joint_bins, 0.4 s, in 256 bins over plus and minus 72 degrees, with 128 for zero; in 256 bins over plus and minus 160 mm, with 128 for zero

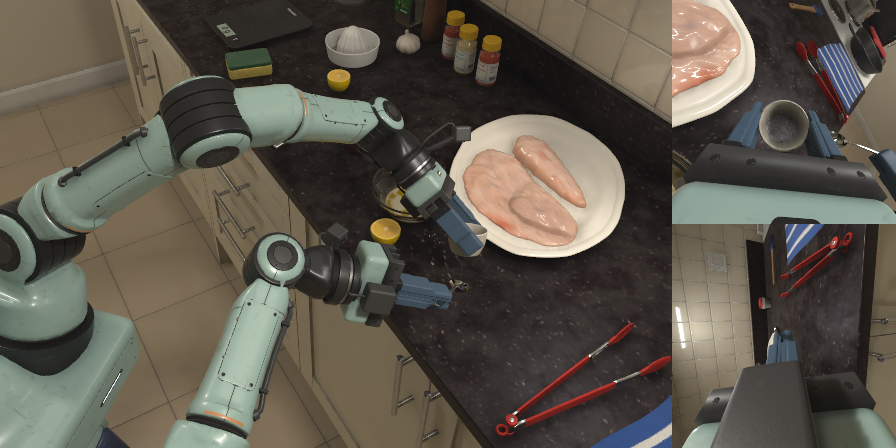R joints -2 90 83 89 22 -76 -38, 533 232 1038, 88 32 -35, -21 -41 -89, 1. L joints -10 45 -67 84 97 64 102, 564 396 992, 76 -29 -59, 0 -90 44, 59. Torso joints 340. Camera 551 -339 1722, -19 68 -70, 96 26 0

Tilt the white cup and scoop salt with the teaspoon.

128 128 128 128 128 128 128 0 139 126 138 127 138 140 141 130 128
